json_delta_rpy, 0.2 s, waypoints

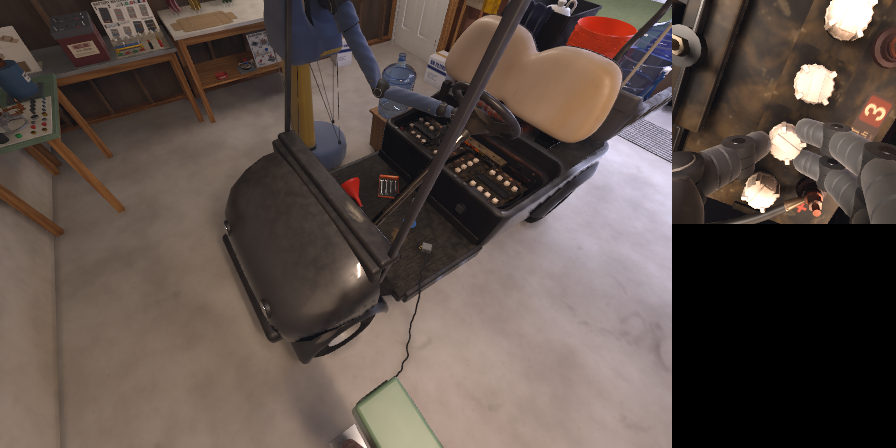R 514 -971 532, 0 0 -100, 39 -92 0, 20, tips 0 -23 176, 15 19 178, -15 20 178. Base. Camera -934 -1978 1822, 29 51 -81, 87 -50 0

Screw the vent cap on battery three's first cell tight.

{"arm": {"position": {"x": 1.4, "y": 1.1, "z": -1.2}, "rotation": {"roll": -0.2, "pitch": 0.0, "yaw": -18.0}, "grip": 0.03, "thumb": {"thumb_x": 0.0, "thumb_y": 25.8, "thumb_z": -11.9}, "index": {"index_x": 0.0, "index_y": -19.7, "index_z": -8.2}, "middle": {"middle_x": 0.0, "middle_y": -20.5, "middle_z": -8.5}}}
